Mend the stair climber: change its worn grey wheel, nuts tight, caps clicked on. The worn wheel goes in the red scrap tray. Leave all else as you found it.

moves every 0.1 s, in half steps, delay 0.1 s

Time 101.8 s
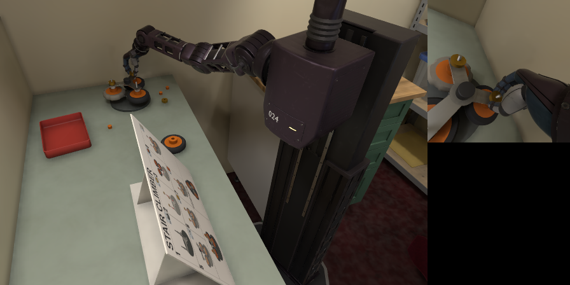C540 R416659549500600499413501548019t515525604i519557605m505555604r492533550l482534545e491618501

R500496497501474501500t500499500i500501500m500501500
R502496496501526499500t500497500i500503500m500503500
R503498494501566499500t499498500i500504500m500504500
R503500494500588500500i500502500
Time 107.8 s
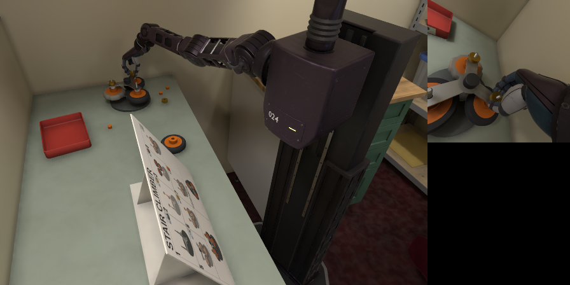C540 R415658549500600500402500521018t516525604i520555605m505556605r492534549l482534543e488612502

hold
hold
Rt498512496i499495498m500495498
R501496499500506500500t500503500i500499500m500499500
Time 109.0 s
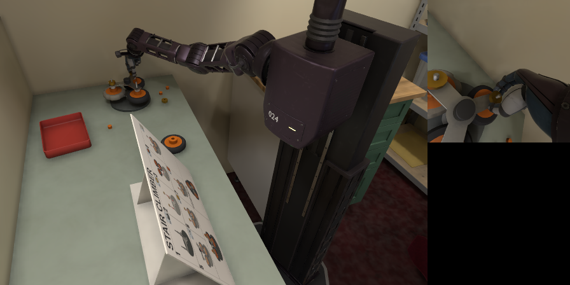C540 R415659549500600499460500592022t513523605i520557605m505557605r492533554l482533549e487618498

R503496497500550500500t502512497i499496499m500494498r500501498l501500498
R503496497501506499500t503519494i499493498m500490496r500500497
R504498499500458500500t503519493i499492497l501500498e536528516
R504498499500424500500t503520493i499491498m499488496r500500498l500500498
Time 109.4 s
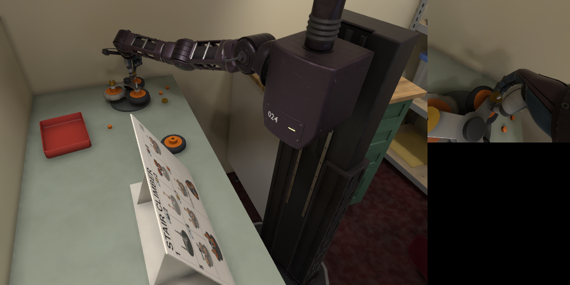C540 R415659549500600500496500600019t513524604i520556605m505557605r492534554l482533548e478613494

R506496500499400501500r500500498l500500498
R504496499500384500500t499519493m500490496r500500498l500500498
R504496499501380501500r500500498
R503496500500386503500t497519493i498491497r500500498l500501498
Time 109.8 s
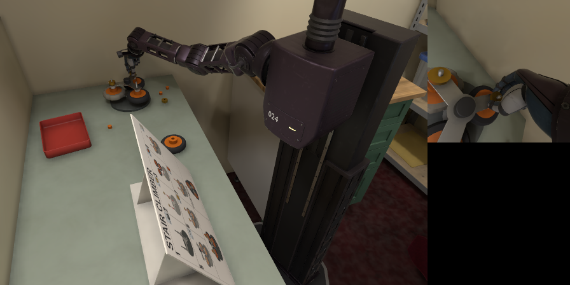C540 R415659549501600499437501578017t517525604i520555605m504555605r492534551l482533546e490619500

R501496499500398503500t497514495i499493498m500493497l500500499
R501496499500436503500t499505499i500498499m500497499r500500501
R501496499501480501500t500499500i500501500m500501500l500500501
R501496499500530500500t500497500i500504500m500503500l500500501
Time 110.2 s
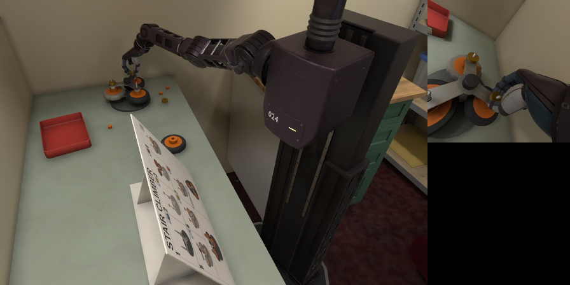C540 R415658549500600500403500522018t517525604i520555605m505555605r492533550l482533545e488613502

R503498497500568500500t499497500i500505500m500505500
R503498494500592500500
R500500494500608500500m500502500
R497498494500618500500t495504500i499496500m500496500r500500505l500499504
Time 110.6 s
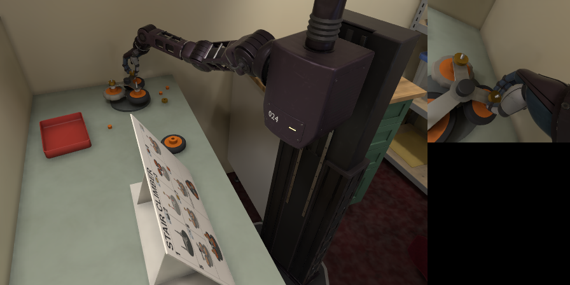C540 R416658550501600500417501556026t518521604i520560605m505560605r492534551l482533546e492618502

R497498494501612501500
R499498496501600501500i500496500m500495500
R501498499500578500500i500499500m500499500
R504496499500544500500t502510497i499496499m500495498r500501499l501501499
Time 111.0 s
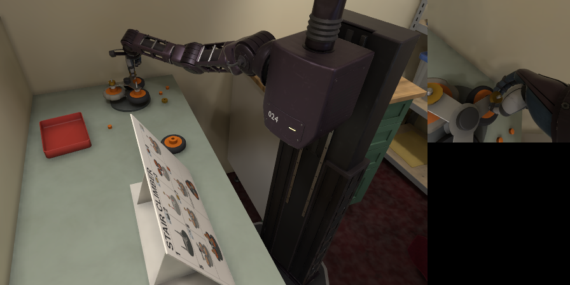C540 R415659549500600500478500598022t513523605i520557605m505558606r492533555l482532549e483616496

R503496497500498500500t504518494i499493498m500492497r500500497l501501498
R503498497500452500500t504519494i499492498m500492497
R504496499500420500500t504520493i499491498m500492497r500500498l500500498
R503496500500398500500i499491497r500500498l500500498
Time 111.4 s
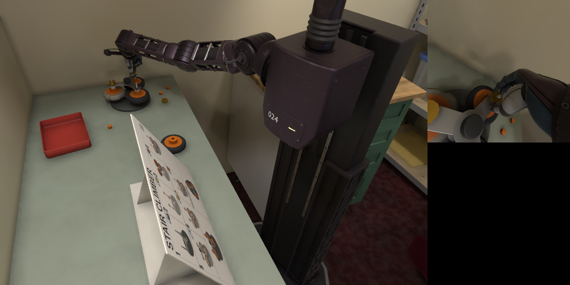C540 R415659549500600499485501599019t513524604i520556605m505556605r492534553l482533548e481615495

R501496499499384501500r500500498
R501496499500384503500r500500498l500500498
R500496497500392503500
R500496497501406501500t501515495i499492498m500494498r500500498
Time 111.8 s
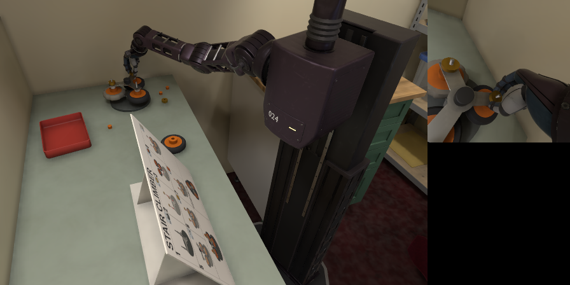C540 R416659549501600499421501561019t515525604i520557605m505555605r492534551l482533546e492618501

R499494496501438501500t500506498i500497499m500498499r499500500
R499494496501476501500t500499500i500501500m500501500r500500501l500500501
R500496494501526499500t500498500i500503500m500503500
R503498494501564499500t500498500i500504500m500504500
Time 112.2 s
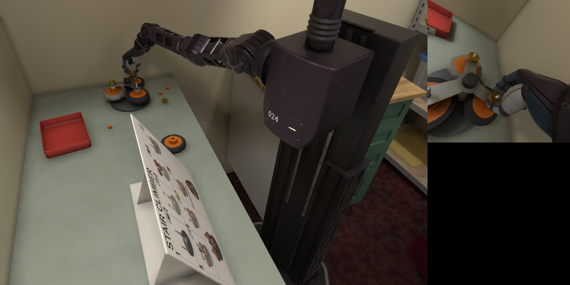C540 R415658550500600499402500521021t515522605i520557605m505555604r492534550l482533545e488612502

R503500494500588500500i500502500
R502500496500604500500i500499500
R499500496500614500500t498504500i500496501m500496501r500500505l500499504
R499498496500610500500m500496501
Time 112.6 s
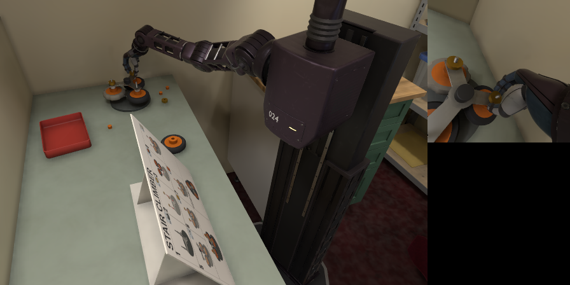C540 R416658549500600499427501569026t515521604i520560605m505559605r492534551l482533546e492618501

R499498496500600500500i500495500m500496500l500500503
R502498496501584499500t501505499i500498499m500499499
R503496497501552499500t503514496i499495498m500495497r500500498l500501499
R503496497501512499500t503520493i499493498m500491496l501500498
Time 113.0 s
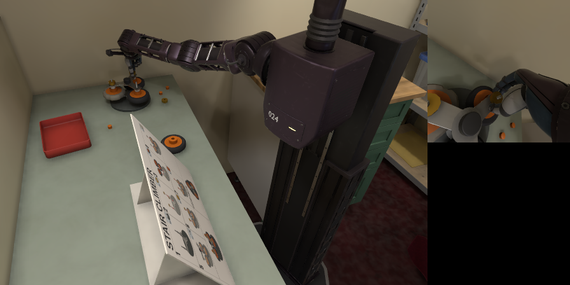C540 R415659549500600499489501599021t512522605i520556605m505557606r492534556l482533550e480614495

R506498497500462500500t502516494i499494498r500500497l501500498e532528514
R507496499499426501500t501512496i499496499m499493497l501500498
R507496502499404501500t501514495i499494498m499491496r500500498l500500498
R504496499500388500500t499517495i499493498r500500498l500500498
